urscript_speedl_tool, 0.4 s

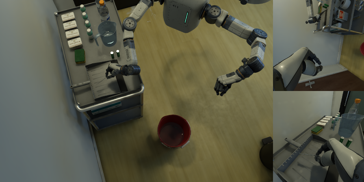R -211 1379 623, -54 78 -30, -49 0 87, 0, tips 15 42 123, 16 55 125, 7 45 63, -10 43 56, -22 42 51. L 410 1194 437, -14 78 -61, 98 2 -21, 0, tips 15 -38 124, 16 -56 125, 6 -44 74, -10 -40 66, -21 -40 59. Camera 2300, -2 93 36, 100 2 0

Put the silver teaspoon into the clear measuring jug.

speedl(in_tool([0.008, 0.010, -0.015, 0.05, -0.01, -0.05]), a=5) # right
rq_move(255) # right
set_thumb([0.000, 0.000, 0.000]) # right
set_index([0.000, 0.000, 0.000]) # right
set_middle([0.000, 0.000, 0.000]) # right
set_ring([0.000, 0.000, 0.000]) # right
set_little([0.000, 0.000, 0.000]) # right
speedl(in_tool([0.000, 0.000, 0.000, 0.00, 0.00, 0.00]), a=5) # left
rq_move(254) # left
set_thumb([0.000, 0.000, 0.000]) # left
set_index([0.000, 0.000, 0.000]) # left
set_middle([0.000, 0.000, 0.000]) # left
set_ring([0.000, 0.000, 0.000]) # left
set_little([0.000, 0.000, 0.000]) # left
